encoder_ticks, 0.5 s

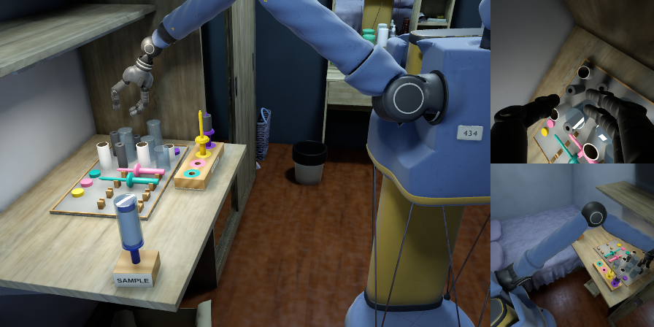R joints 21 134 -139 77 34 23 -28, -337 -1149 1062, 3 -49 -87, -36 81 -47, 44, tips 0 -34 176, 15 33 178, -15 32 178. Torso joints 616. Base. Camera 1242 -714 1658, -88 1 -48, 3 100 -2
2288,3569,464,2919,2440,2310,1734,44,0,-34,176,15,33,178,-15,32,178,616,0,0,2048

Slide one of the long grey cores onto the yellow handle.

2456,3490,390,2690,2457,2537,1797,44,0,-34,176,15,33,178,-15,32,178,617,0,0,2048
